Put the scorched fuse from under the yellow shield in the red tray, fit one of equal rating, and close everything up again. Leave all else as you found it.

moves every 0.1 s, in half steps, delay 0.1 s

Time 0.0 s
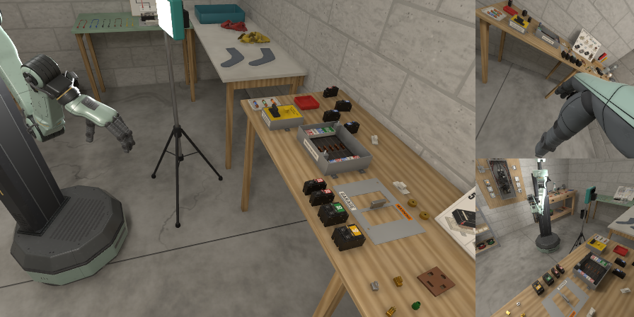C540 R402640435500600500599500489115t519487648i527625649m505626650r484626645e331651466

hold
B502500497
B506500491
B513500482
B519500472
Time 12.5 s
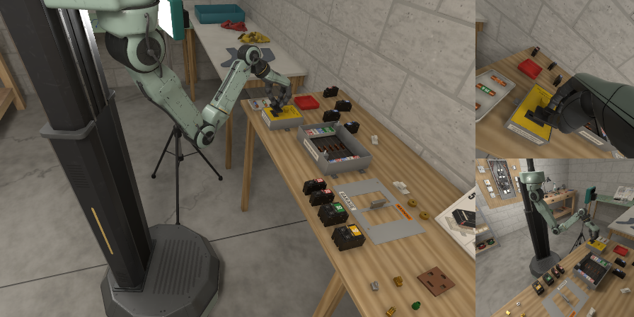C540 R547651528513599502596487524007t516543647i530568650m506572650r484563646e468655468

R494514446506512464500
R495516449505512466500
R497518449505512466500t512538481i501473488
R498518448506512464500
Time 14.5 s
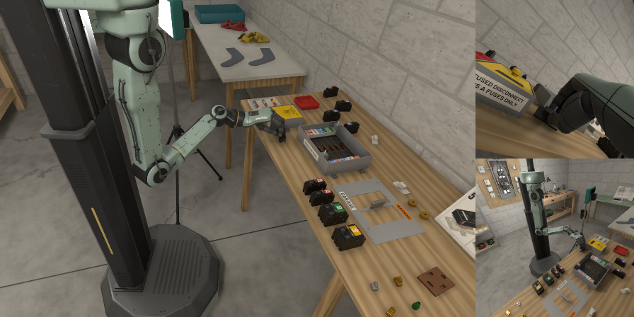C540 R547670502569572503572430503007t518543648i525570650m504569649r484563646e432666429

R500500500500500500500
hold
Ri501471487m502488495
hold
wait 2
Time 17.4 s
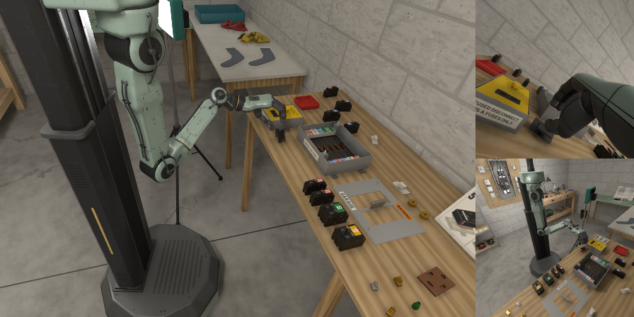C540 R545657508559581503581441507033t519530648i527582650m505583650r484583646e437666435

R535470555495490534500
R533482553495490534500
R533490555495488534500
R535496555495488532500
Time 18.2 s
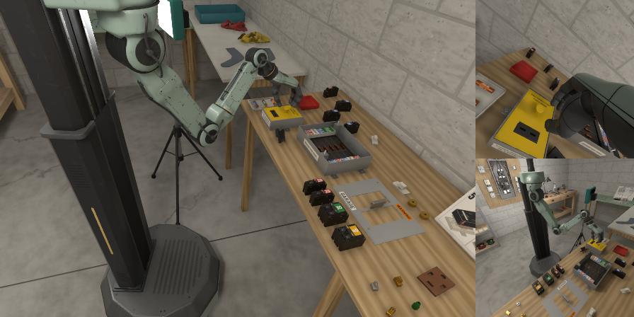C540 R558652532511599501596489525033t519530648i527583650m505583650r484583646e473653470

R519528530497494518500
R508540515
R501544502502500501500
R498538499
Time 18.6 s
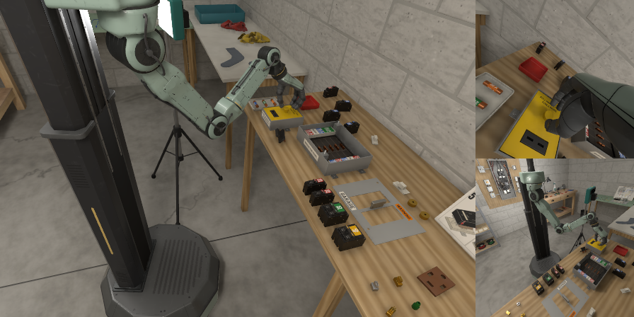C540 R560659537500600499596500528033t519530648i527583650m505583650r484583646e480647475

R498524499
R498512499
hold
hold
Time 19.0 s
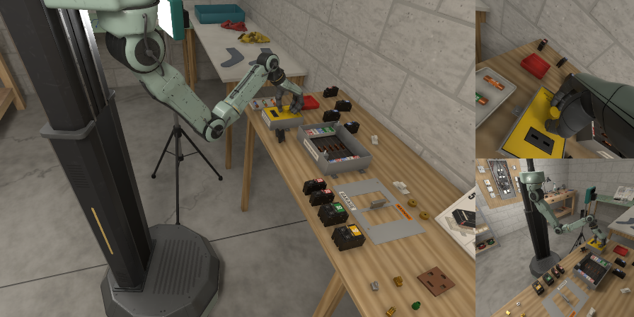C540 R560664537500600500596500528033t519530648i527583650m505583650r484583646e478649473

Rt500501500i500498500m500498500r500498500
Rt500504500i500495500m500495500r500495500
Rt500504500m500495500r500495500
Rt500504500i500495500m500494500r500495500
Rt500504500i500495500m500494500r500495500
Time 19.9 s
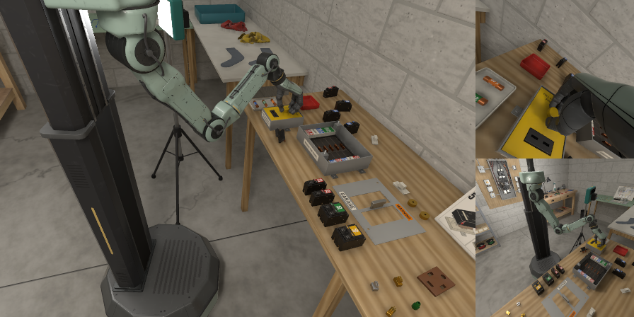C540 R560664537500600500596500528019t520535649i527576651m505571651r484572646e478649473

Rt501513497i500490498m500498498
R500498500t501516496i500489497m501497498
R500488500t501513496i499491497
R501474498t501514496i499490497m500495498r500498500
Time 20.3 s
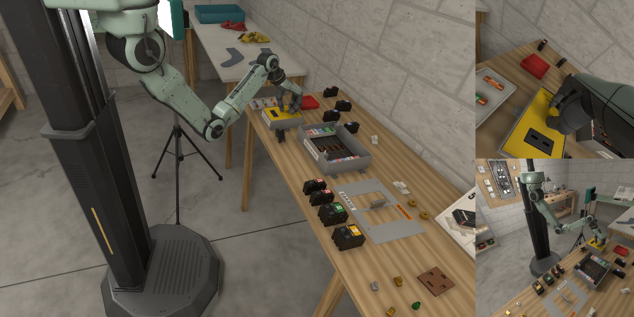C540 R560663537500600500596500528016t520537649i528575650m505571650r484568646e478649473

R500454494
R500440484i500489497
R502454449t501516495i500488496
R503478414t502518494i499487496m501495498
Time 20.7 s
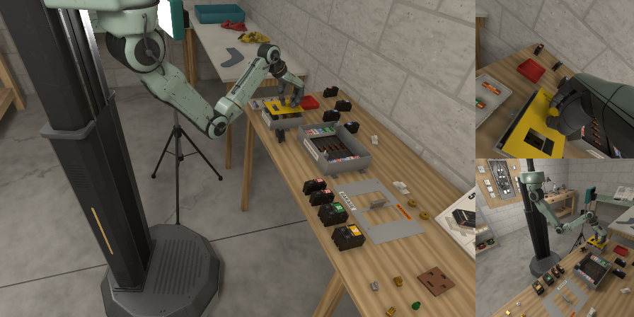C540 R560655536500600500596499528016t520537648i527575650m505571650r484566646e481647475

R504496393t502519494
R503500389i499487496
R503500389
R503500391
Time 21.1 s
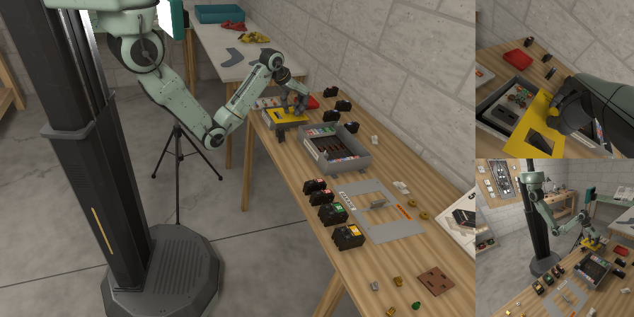C540 R561652512501600501596499528016t519538648i527575650m505571650r484566646e480651465

R505500389
R505500389
R503502391
R502508395
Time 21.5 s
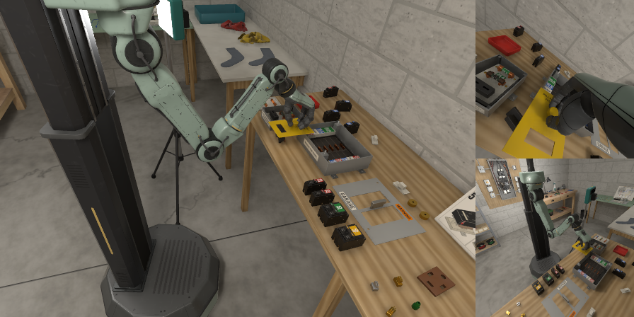C540 R562652487501600501596499528016t519538648i528575650m505571650r484566646e478655453

R503526414
R502548438
R501568467
R501576490
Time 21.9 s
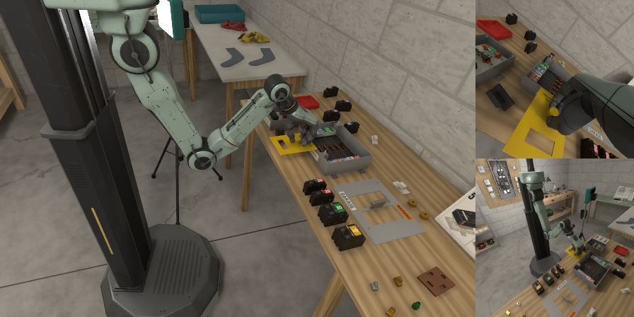C540 R562659471500600501596500528016t519538648i528575650m505571650r484566646e473659444

R501568498
R500552500
R500536500
R500526500t502516495i499487496
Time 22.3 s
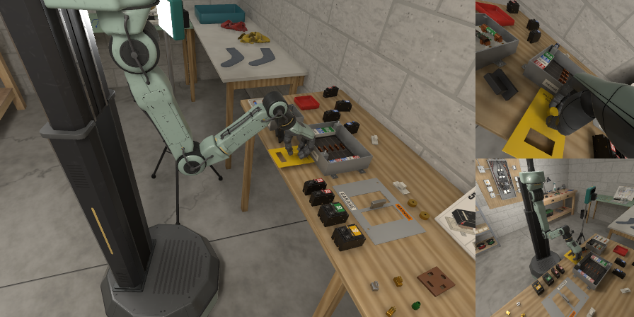C540 R562673470500600500596500528016t519538648i528575650m505571650r484566646e465662441

R499512502t502513497i499489497m500496499
hold
R500500500
Rt502514496
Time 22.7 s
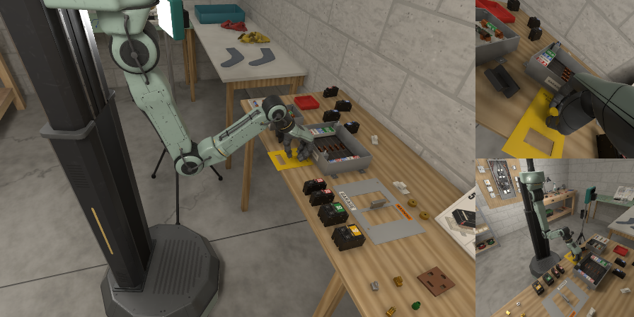C540 R562675470500600500596500528016t520537649i527574651m505570650r484566646e463662441

Rt501511497i500492498m500497499
Rt500504499i500497499m500499499
R500500500t500499500i499500500m500501500
Ri500501500r500501500
Rt500499500i500501500m500501500r500502500
Ri500501500m500501500r500502500
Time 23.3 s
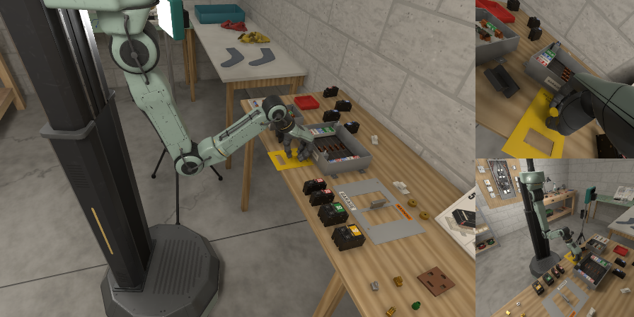C540 R562675470500600500596500528019t520535649i527576651m505571650r484566646e463662441

Rt500498500i500503500m500503500r500503500
Rt500494500i500506500m500509500r500508500
R500496500t500492500i500508499m500512500r500511500
R500476500t500492500i500507499m501511500r500516500
R500452500t500497500
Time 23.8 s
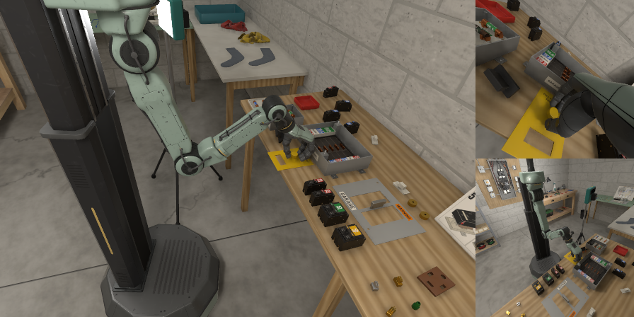C540 R562675470500600500596500528032t519530649i527582650m505580650r484575645e463662441

R500430500m500502500
R500422500
R500430500
R500448500
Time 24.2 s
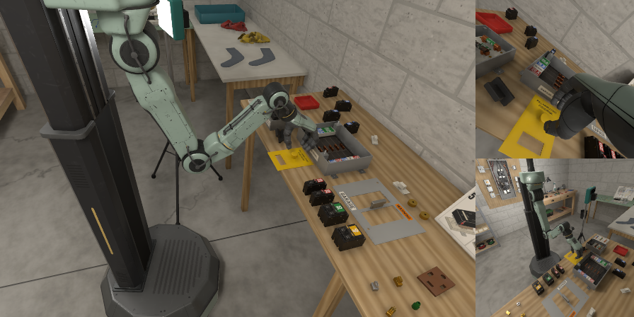C540 R562661470501600500596499528040t519526649i527586650m505586650r484586646e470660442

R500472500
R500490500i500499500
hold
hold
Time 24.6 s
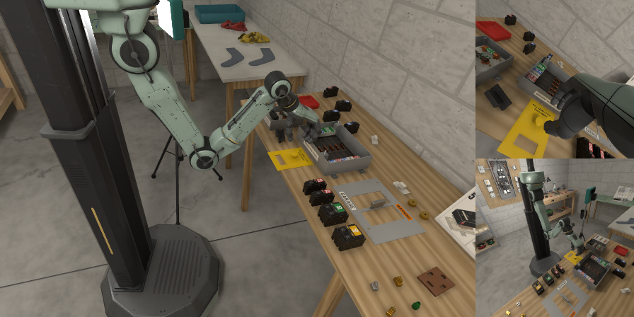C540 R562654470500600500596500528040t519526649i527586650m505586650r484586646e475658444

hold
Rt500497500i499505501m500496498r500499500
Rt500486502i498518503m501481486r500488494
Rt500472501i495530501m502472467r501469475
Rt501469499i494530497m503474449r502464451
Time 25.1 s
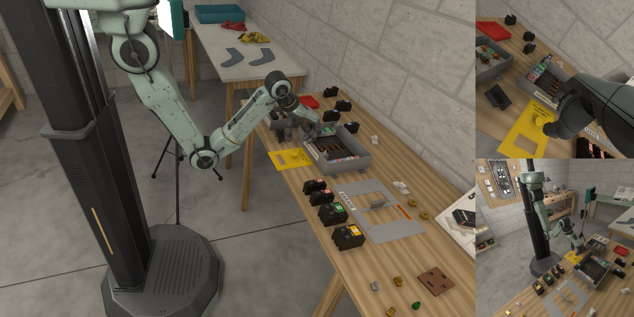C540 R562654470500600500596500528049t519517650i526599653m505572640r484577641e475658444

Rt501475497i495520496m502489460r503477449
Rt500487497m501497482r501494464
Rm500499493r501499487
Rm500499495r500501494
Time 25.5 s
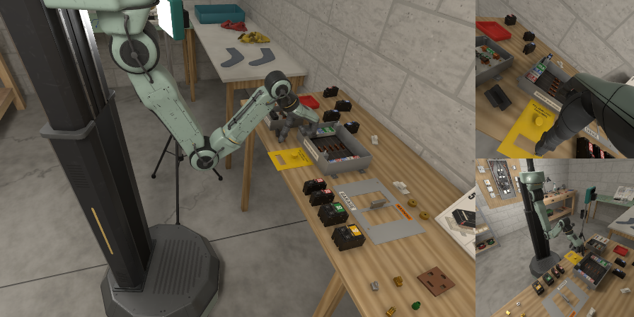C540 R562654470500600500596500528082t520488648i520625649m508553595r486547583e475658444

Rr500501497
hold
R499498502t500506501i500499500
R500492516t500510501i499496501
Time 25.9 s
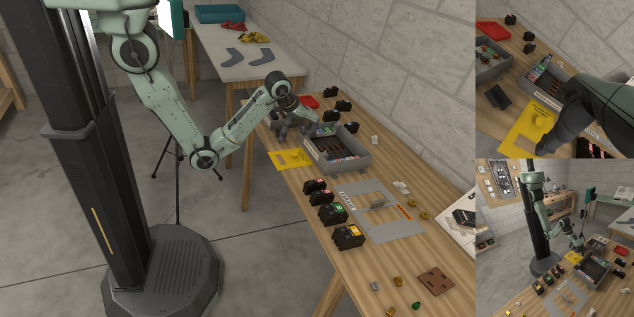C540 R562654470500600500596500528082t519488647i520625649m508553590r487548580e475658444

R500484537t500512501i499493501
R500490566t500511500i500491501
R499500593t500510500i500490500
R500504608t500510500i500490500
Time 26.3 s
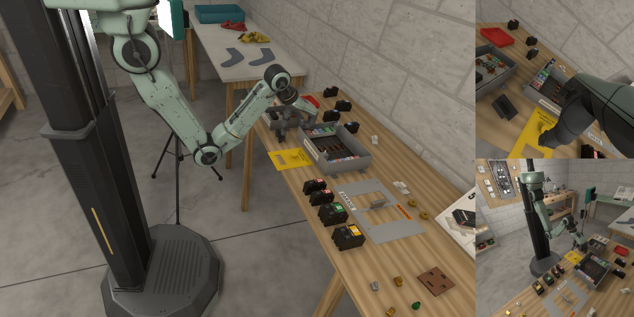C540 R562652481500600500596500528062t520503649i519615650m508553590r487548580e477657447

R500504608t500510500i500490500
R500502608t500511500i500490500
R500504608t500511500i500490500
R502504608t500510500i500490500
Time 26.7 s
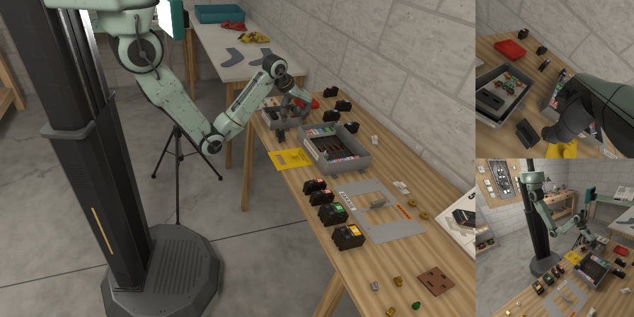C540 R562653505500600499596500528042t520515649i519602650m508553590r487548580e479654458

R500504608t500509500i500489500
R500502606t500508500i500489500
R500502598t500509500i501489500
R500502577t500509500i501489500
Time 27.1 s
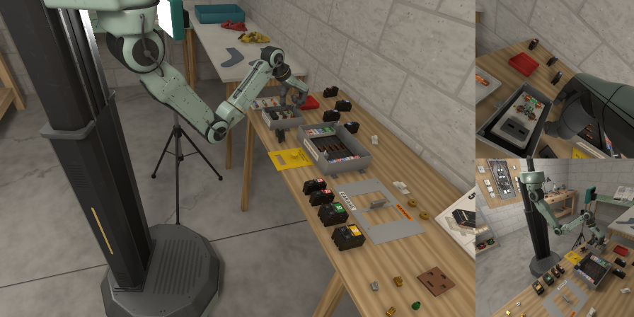C540 R563654528500600499596500528024t519527649i520588650m508552589r487548580e481649470

R500502552t500509500i501489500
R501500525t500500499i500498500
R500500506t501507498i501493498m500500498r500500498
Rt500501500i500498500m500500501r500501500
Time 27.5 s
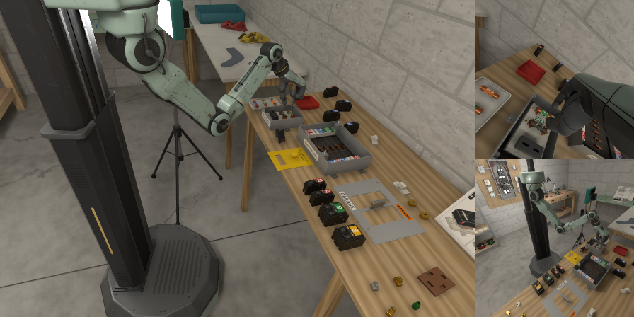C540 R563654538500600500596500528012t520534648i521578650m508552589r487548580e483645477

Ri500498501m500500501r500500501
Rt500501501i500499501m500500501r500500501
Rt500505499i500495499m500500499r500500499
Rt499500500i500499500m500500499r500500499
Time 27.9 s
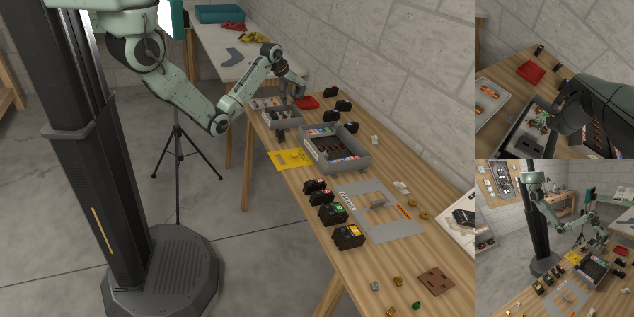C540 R563655538500600500596500528007t520537648i521575650m508552590r487548580e482645477

Rt499500500m500500501r500500501
R498500499m500500501r500500501
R488516497501504498500
R479534492501510496500
R477544492501510496500
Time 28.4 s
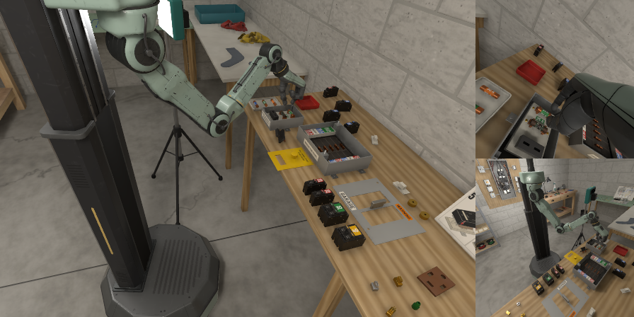C540 R562656538501600500596499527006t519538648i521574650m508552590r487548580e481646476

R481544493501508496500
R490542497
R496536499500502500500
R500528500
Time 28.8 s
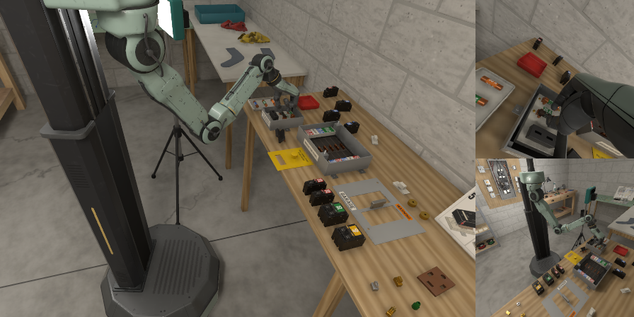C540 R558664536503600501598497521006t519538648i521574650m508552590r487548580e474651472

R500524500
R500514500
hold
hold
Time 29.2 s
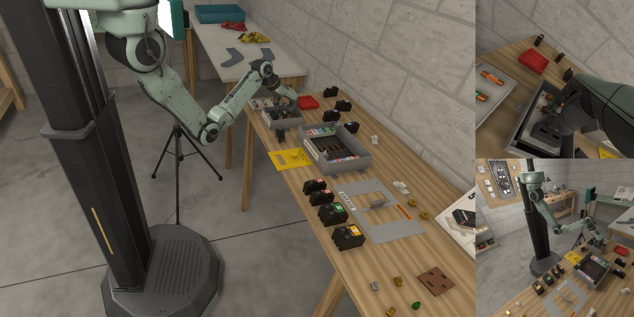C540 R558670537503600501598497521006t519538648i521574650m508552590r487548580e473652471

Rt501499501
Rt501500501i500498500
Rt500504500i500495500
Rt500505500i500495500
Rt501505500i501494500
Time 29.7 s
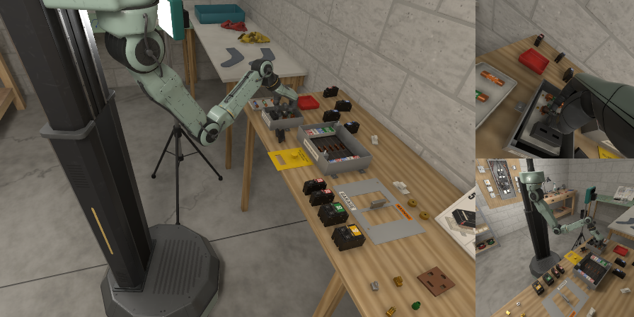C540 R558669536503600501598497521003t519539649i521572651m508552590r487548580e473652471

Rt500501500i500498500
Rt502515495i503484494m500500498r500500498
Rt504530488i506470486m500499496r500500496
Rt506542479i509459477
Rm500500496r500500496
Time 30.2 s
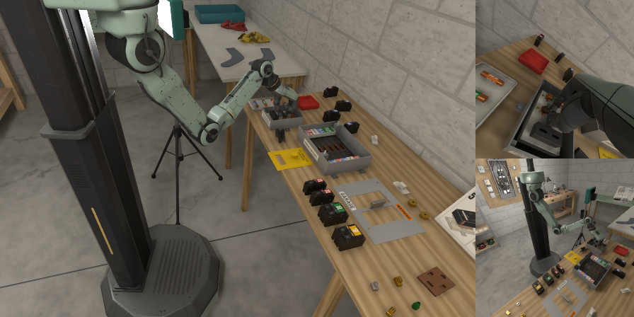C540 R558670536503600501598497521000t519542649i522569650m508552588r487549578e473652471

R500498500t506541479i509459477m500500496r500500497
R500490500t506541480m500500496r500500497
R500484500m500500496r500501497
R500478500
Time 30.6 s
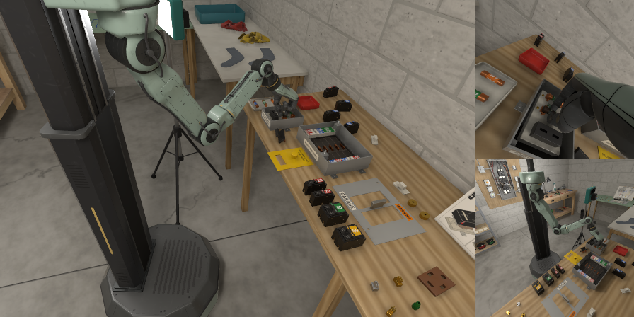C540 R558669536503600501598497521000t519543648i522569650m508552583r487549574e473652471

Rm500500496r500501497
R499496498
Rm500501497r500501497
hold
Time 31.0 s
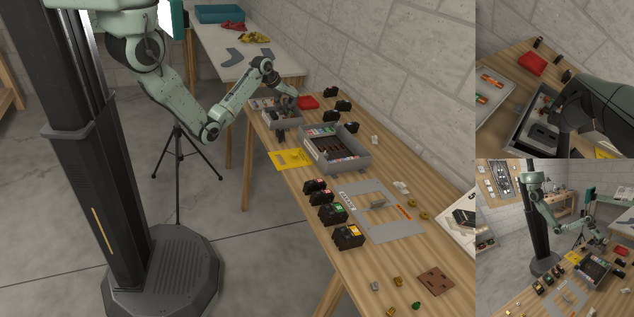C540 R558666536503600501598497521000t518543648i522568650m508552578r487550570e474651472

R498498499t507539481i508461479m500501498r500501498
R498476499t506533486i506467484m500501498r500501499
R503454505t505528489i505471487m500501499
R522450525501496498500t505525490i504474489
